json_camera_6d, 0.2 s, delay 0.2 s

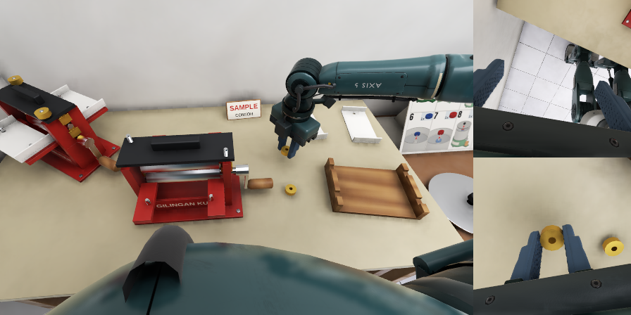R 133 -22 603, 0 63 78, 59 62 -51, 26. L -443 14 149, 0 64 76, 97 -20 16, 110. Base. Head -15 50. Camera 500, 0 -64 -76
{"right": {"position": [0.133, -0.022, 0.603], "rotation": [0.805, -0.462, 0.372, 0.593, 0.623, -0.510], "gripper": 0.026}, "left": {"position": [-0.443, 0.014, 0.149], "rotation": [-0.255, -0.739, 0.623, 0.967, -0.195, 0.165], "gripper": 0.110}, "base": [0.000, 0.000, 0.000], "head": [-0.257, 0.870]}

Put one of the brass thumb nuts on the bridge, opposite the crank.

{"right": {"position": [0.040, -0.059, 0.542], "rotation": [0.521, -0.659, 0.543, 0.854, 0.402, -0.331], "gripper": 0.000}, "left": {"position": [-0.443, 0.014, 0.150], "rotation": [-0.255, -0.739, 0.623, 0.967, -0.195, 0.164], "gripper": 0.110}, "base": [0.000, 0.000, 0.000], "head": [-0.257, 0.870]}
